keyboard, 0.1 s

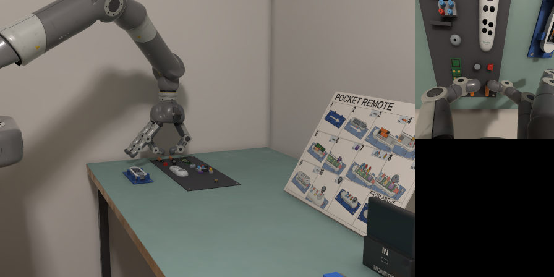R -138 368 1665, -4 100 -4, -92 -5 -38, 13, tips 0 -21 158, 30 122 159, 0 15 159, -30 122 160. Camera 404, 0 19 98, 100 1 0

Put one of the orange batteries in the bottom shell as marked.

> d4 f2 w9 x3 thumb 0 2 -1 index 0 -1 1 middle 0 -2 -2 ring 0 -1 2
